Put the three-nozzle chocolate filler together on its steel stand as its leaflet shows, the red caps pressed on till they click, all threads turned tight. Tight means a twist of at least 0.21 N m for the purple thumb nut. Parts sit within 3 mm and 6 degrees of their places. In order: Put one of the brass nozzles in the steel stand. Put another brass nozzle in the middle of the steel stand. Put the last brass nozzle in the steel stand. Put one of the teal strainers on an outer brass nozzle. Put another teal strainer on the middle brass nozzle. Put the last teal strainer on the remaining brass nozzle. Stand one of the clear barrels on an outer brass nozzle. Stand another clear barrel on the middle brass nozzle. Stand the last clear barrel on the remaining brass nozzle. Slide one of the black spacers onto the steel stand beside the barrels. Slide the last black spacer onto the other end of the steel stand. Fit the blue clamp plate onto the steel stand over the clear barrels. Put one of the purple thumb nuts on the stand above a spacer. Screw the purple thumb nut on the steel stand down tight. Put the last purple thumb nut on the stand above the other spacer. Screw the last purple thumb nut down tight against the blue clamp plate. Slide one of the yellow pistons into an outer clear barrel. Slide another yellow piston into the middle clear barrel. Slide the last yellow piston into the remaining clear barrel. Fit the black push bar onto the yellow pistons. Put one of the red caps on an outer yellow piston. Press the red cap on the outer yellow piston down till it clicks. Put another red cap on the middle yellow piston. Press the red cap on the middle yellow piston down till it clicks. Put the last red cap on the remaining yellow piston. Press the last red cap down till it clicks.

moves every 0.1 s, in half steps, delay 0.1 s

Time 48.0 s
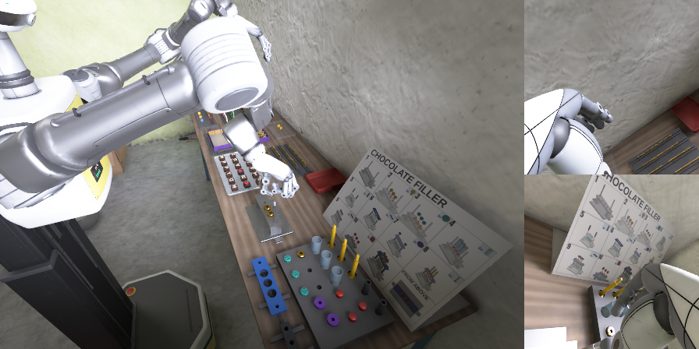C537 R506629399499599488594497467018t516527622i517575624m507547580r489544571e482522349 L487554501500600500406500467104t509510633i525388635m506387635r489387631e396546535

R527502448501540502500
R528510449503538501500e508518483
R528518449503538501500
R528526449502540499500
R529536446500540500500
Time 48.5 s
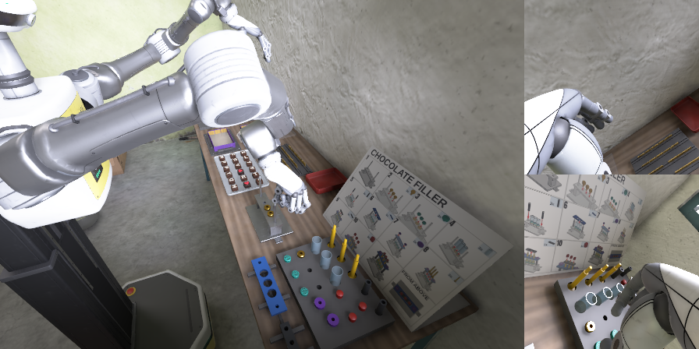C537 R513632386494599491577499436018t516527622i517575624m507547580r489544571e484525343 L487554500500600500406500467104t509510633i525388635m506387635r489387631e396546535

R527552448501538502500
R528566449501538502500
R522582458502532499500
R516588467502524499500
R508578480502514499500
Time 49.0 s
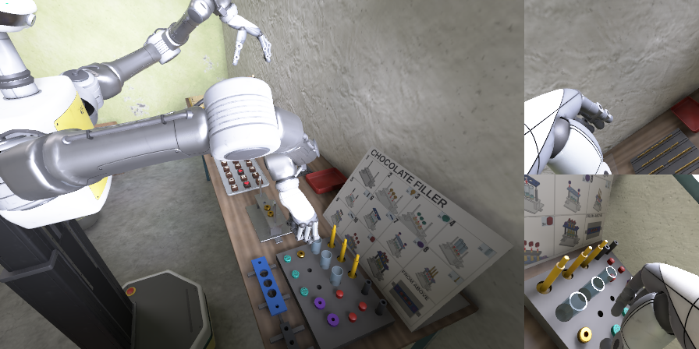C537 R520648375491599494553500415018t516527622i517575624m507547580r489544571e488538339 L487554500500600500406500467104t509510633i525388635m506387635r489387631e396546535

R502558489
R498530497
R497510499
hold
hold
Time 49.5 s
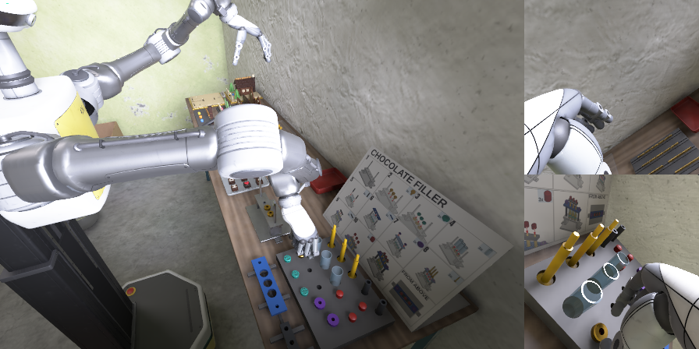C537 R521659373491599495549500413018t516527622i517575624m507547580r489544571e489548341 L487554500500600500406500467104t509510633i525388635m506387635r489387631e396546535

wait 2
R499504498
R498510497
R498518497
R499520498
R499516498
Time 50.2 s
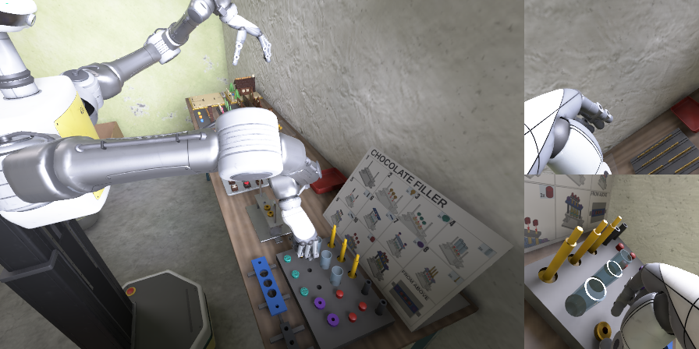C537 R521661373491599495549500413018t516527622i517575624m507547580r489544571e489550341 L487554500500600500406500467104t509510633i525388635m506387635r489387631e396546535

R497510499
R497504499
hold
hold
Rt500503500i500497500
Rt501505500i501495500
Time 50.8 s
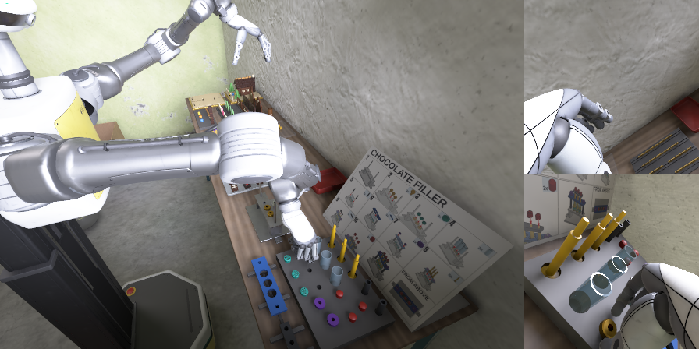C537 R521664373491599495549500413018t516527622i517575624m507547580r489544571e490552342 L487554500500600500406500467104t509510633i525388635m506387635r489387631e396546535

hold
Rt501505500i501495500
Rt501505500i500495500
Ri500495500
Rt501505500i500495500
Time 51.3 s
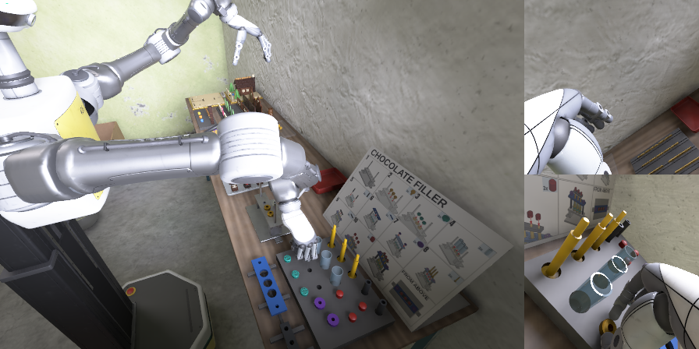C537 R521664373491599495549500413007t517534622i518568624m507547580r489544571e490552342 L487554500500600500406500467104t509510633i525388635m506387635r489387631e396546535

Rt500503499i500497498
Rt500505498i501496497m500500498r500500498
Rt500506498i501494497m500500497r500500497
Rt500507498m500500497
R499496498i501493498m500500497r500500497
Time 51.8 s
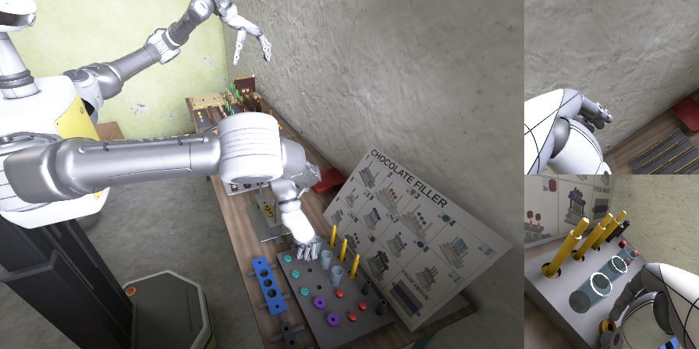C537 R521664373491599495549500413006t517535622i518567623m507547578r489544569e489552342 L487554500500600500406500467104t509510633i525388635m506387635r489387631e396546535

Rt500508498i501492498m500500497r500501498
R499496498t501509497i502491497m500500497r500501498
R498482497t501510497r500501498
R498460497t501511496i502490495m500500498
R497432499t501511496i501489495m500500498r500500498
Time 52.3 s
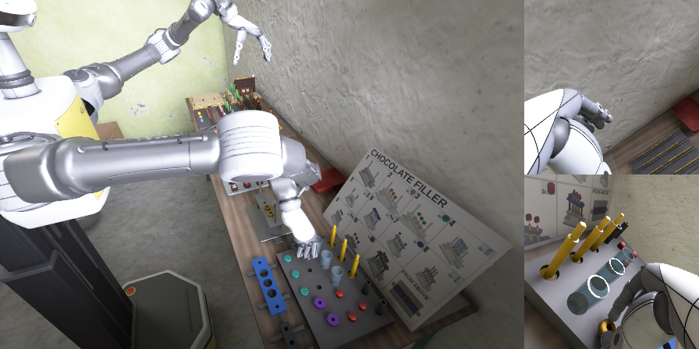C537 R521661373491599495549500413005t517535623i519566624m507547574r489545565e489551341 L487554500500600500406500467104t509510633i525388635m506387635r489387631e396546535

R493408505500498500500t501512496i502488495e492438491
R489392515500490500500t501513495i502487494m500500498r500501498e487424495
R484390526500482500500t501514495
R476402539498472501500t501514495i502486493m500501498r500501498
R471420549499466498500t501515494i502485492
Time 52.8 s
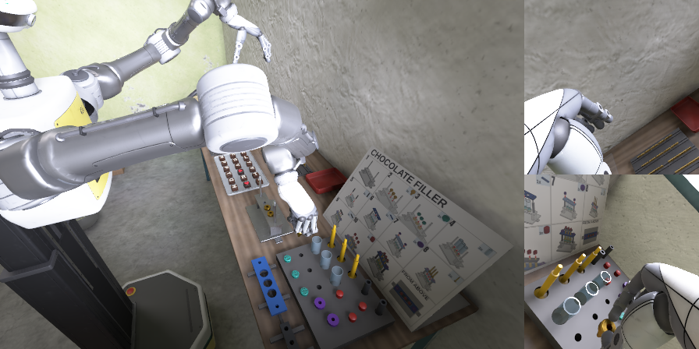C537 R518637377492600495557500418005t517535623i518566624m507547571r489546563e487534338 L486554500500600500406500467104t509510633i525388635m506387635r489387631e396546535

R467442554499464498500t501516494i503484492m500501498
R468460556500462500500t501517494r500500499
R467474554500462500500t501517494
R467484554502462499500t501517494m500500499r500501499
R465492555502462499500t501517493
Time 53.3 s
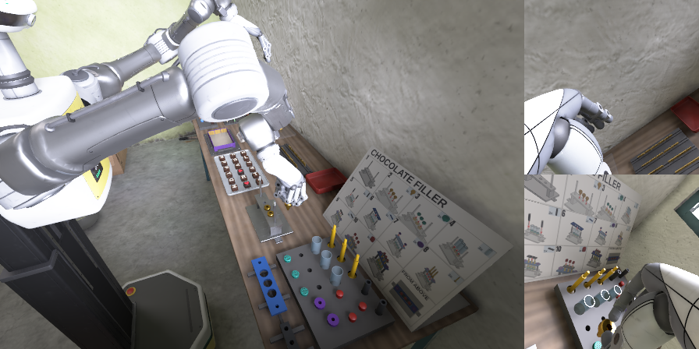C537 R511626391495600492581499441006t517535623i518566624m507549569r489546561e483522342 L487554500500600500406500467104t509510633i525388635m506387635r489387631e396546535

R465500555502462499500t501517493
R465506555502462499500t501517493
R467512554500462500500t501517493e497504541
R466518553500462500500t501517493e497506541
R466524553501462497500t501517493e498512540
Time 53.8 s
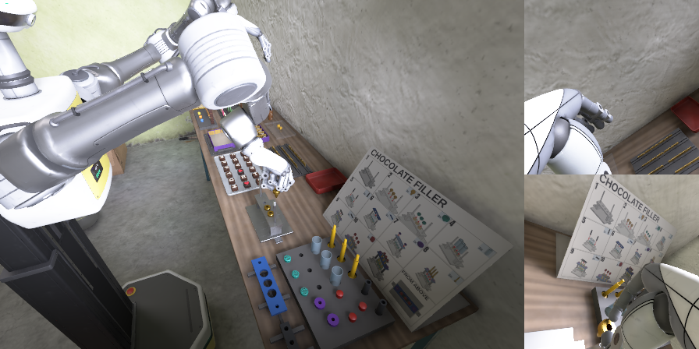C537 R504627404499600491595499468006t517535623i518566624m507549568r489547561e482521350 L487554500500600500406500467104t509510633i525388635m506387635r489387631e396546535

R466532553503462498500t501517493e499518542
R467540554502460499500t501517493e502528542
R469552550502464499500t501517493e505538543
R472566544502468499500t501517493
R480566531502476499500t501517493
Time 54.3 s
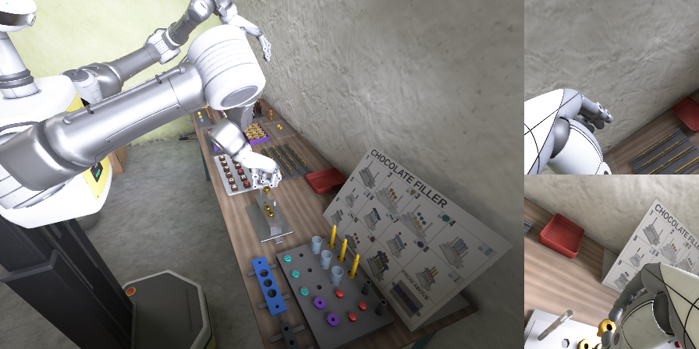C537 R495638420503600492600497504006t517535623i518566624m507549568r489547561e481526362 L486554501500600500406500467104t509510633i525388635m506387635r489387631e396546535

R489558515t501517493
R497538502502496499500t501517493
R498518497t501517493
Rt501517493
Rt501517493
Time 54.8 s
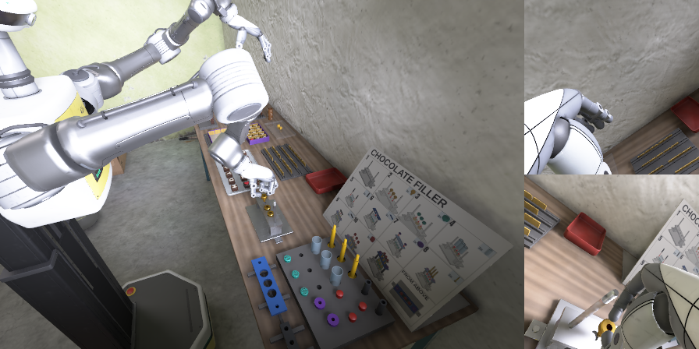C537 R493649423504600492599497513006t517535623i518566624m507549568r489547561e483535368 L487554501500600500406500467104t509510633i525388635m506387635r489387631e396546535

Rt501517493
R501498497503500501500t501517493
R501500497506500501500t501517493
R499502496510500500500t501517493
R497502495511500502500t501517493
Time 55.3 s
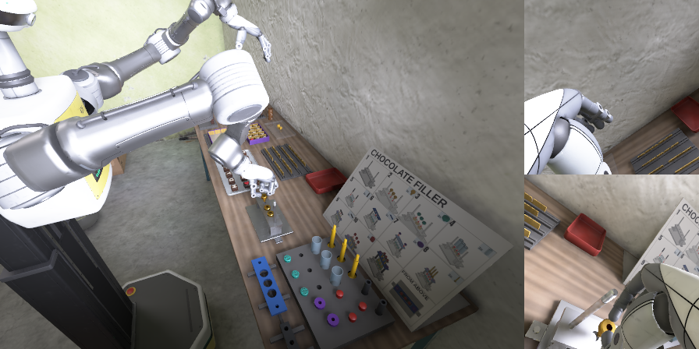C537 R493649423504600495599497513006t517535623i518566624m507549568r489547561e483535367 L487554501500600500406500467104t509510633i525388635m506387635r489387631e396546535

R497502495508500502500t501517493i503483491
R499506496506500501500t501517493
R499512498t501517493
R499518498t501517493
R499518498t501517493
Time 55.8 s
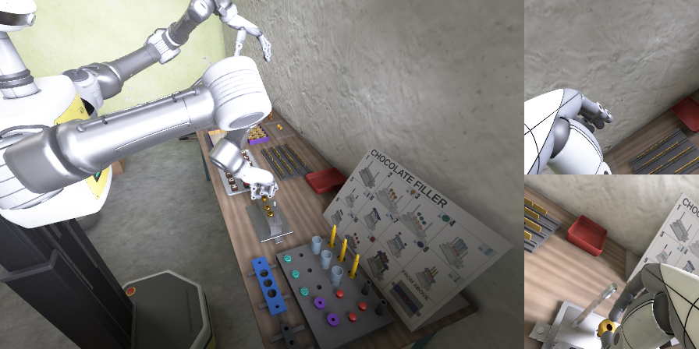C537 R493651423503600500599497513006t517535623i518566624m507549568r489547561e484537364 L486554500500600500406500467104t509510633i525388635m506387635r489387631e396546535

R499516496t501517493
R498512497t501517493
R498510497t501517493
Rt501517493
Rt501517493
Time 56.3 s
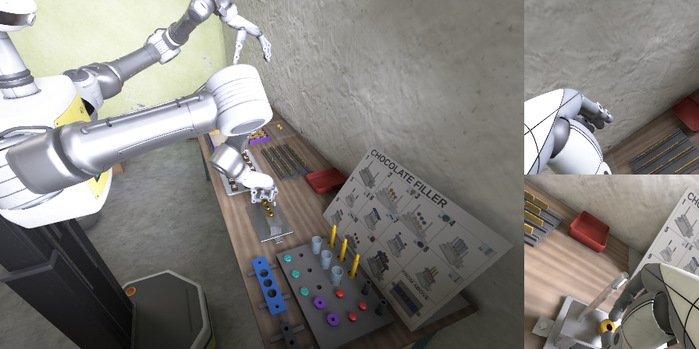C537 R493655423503600500599497513006t517535623i518566624m507549568r489547561e485540365 L487554500500600500406500467104t509510633i525388635m506387635r489387631e396546535

R499498498t501517493
Rt500517493
Rt500517493
Rt500509497i501491496
Rt500501500i500499500
Rt500499500i500501500
hold
Rt500498500i500502500
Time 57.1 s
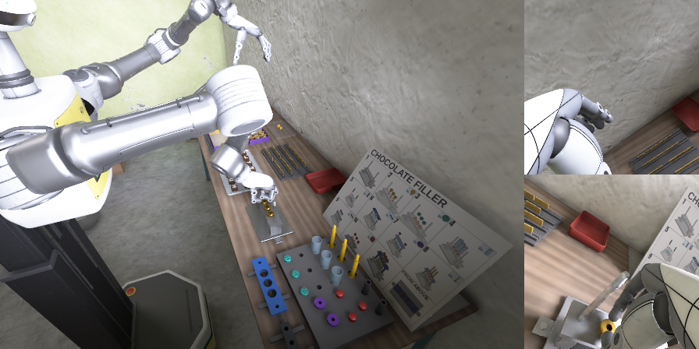C537 R493655423503600500599497513006t517535623i518567624m507549568r489547561e485541365 L487554501500600500406500467104t509510633i525388635m506387635r489387631e396546535

Rt500497500i500502500m500499502r500499502
Rt499495499i499505499m500499506r500498505
Rt499494499i499505499m500500506r500497507
Rm500500507r500498507
Rt500498500m500500506r500499505
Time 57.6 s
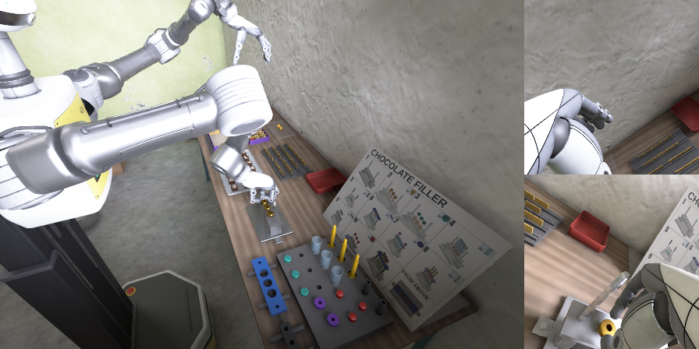C537 R493655423503600500599497513013t516530622i518572624m507548573r489545565e485541365 L487554501500600500406500467104t509510633i525388635m506387635r489387631e396546535

R498486497t500498500i500502500m500499505r500500503
R499462496r500500502
R503436486
R506418474498500501500
R512416458495498503500
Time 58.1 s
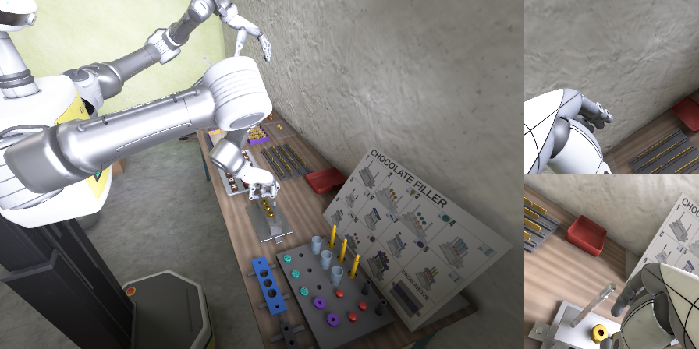C537 R494648422503600500599497513018t516527622i517575624m507547579r489544571e484535362 L487554501500600500406500467104t509510633i525388635m506387635r489387631e396546535

R519424443495498506500e490432432
R526442424493498507500m500500501e491444419
R530460409493496507500e493460408
R533478400491496508500e495476404
R536492397492496510500e494488407
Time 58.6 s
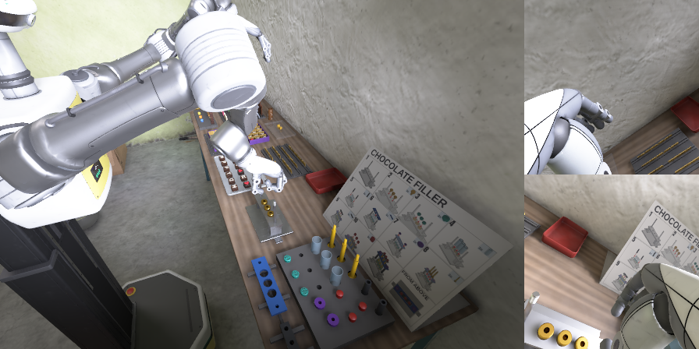C537 R499632407499600495599502515018t516526622i517575624m507547580r489544571e482519344 L486554501500600500406500467104t509510633i525388635m506387635r489387631e396546535

R535506396492496510500e493498412
R535516396491496508500
R535524399491496508500e496526416
R534530401491496508500e496538413
R533538400491496508500e495542419
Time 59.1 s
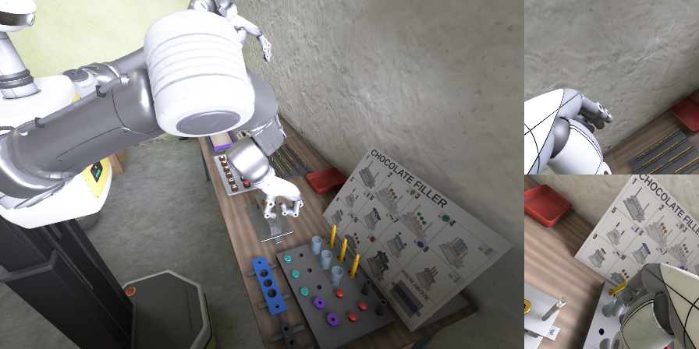C537 R507634381491599488598511518018t516526622i517575624m507547580r489544571e479519320 L487554500500600500406500467104t509510633i525388635m506387635r489387631e396546535

R533542403493496507500e494548424
R530546406493496507500e495548436
R528552410493496507500e495544450
R527556416492496506500e497552456
R525558427493498505500e500554464
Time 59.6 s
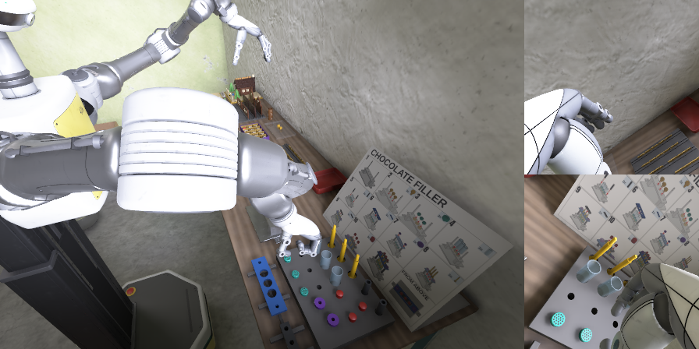C537 R515645356484597481596520521018t516526622i517575624m507547580r489544571e477530301 L487554500500600500406500467104t509510633i525388635m506387635r489387631e396546535

R518554444495498503500
R510546464
R503532483
R501512494500500500500
hold
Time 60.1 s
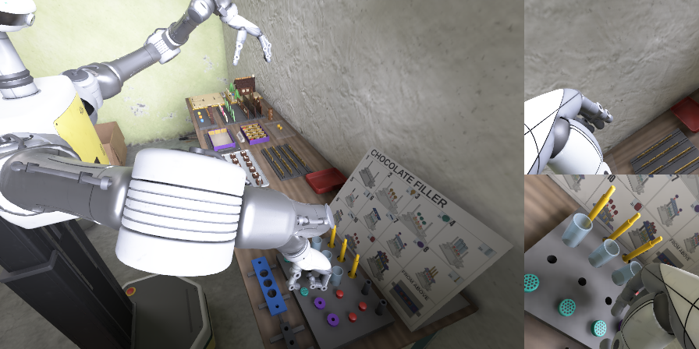C537 R520658343481596477595524522018t516526622i517575624m507547580r489544571e477539296 L487554500500600500406500467104t509510633i525388635m506387635r489387631e396546535

hold
hold
hold
R497498502
hold
R497498502
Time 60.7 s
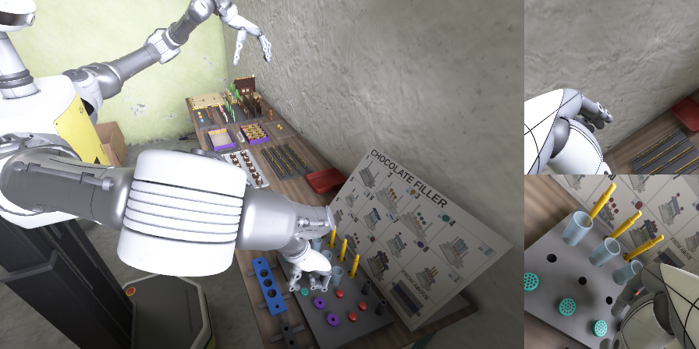C537 R520658343481596478595524522018t516526622i517575624m507547580r489544571e477540296 L487554500500600500406500467104t509510633i525388635m506387635r489387631e396546535

R497498502
hold
hold
R498504501
R498510501
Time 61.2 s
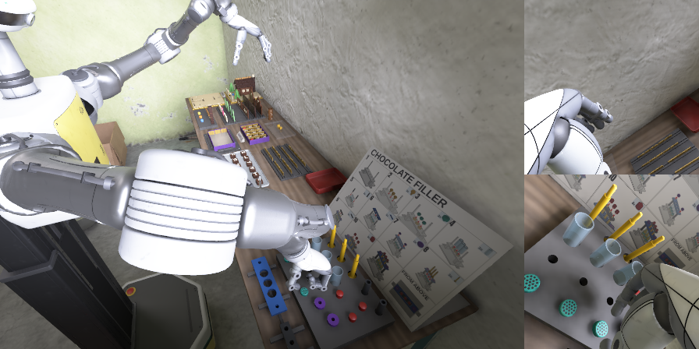C537 R519658343481596478595524522018t516526622i517575624m507547580r489544571e477540296 L487554500500600500406500467104t509510633i525388635m506387635r489387631e396546535

R497514499
R497516499
R497516499
R497514499
R497510499
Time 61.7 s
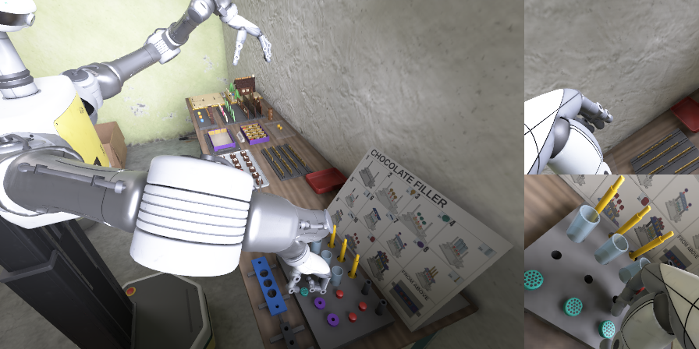C537 R519662344481596478595524522018t516526622i517575624m507547580r489544571e479542298 L487554500500600500406500467104t509510633i525388635m506387635r489387631e396546535

R497506499
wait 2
Rt500502500i500500501
Rt501505500i500497501
hold
Rt501505500i500497501
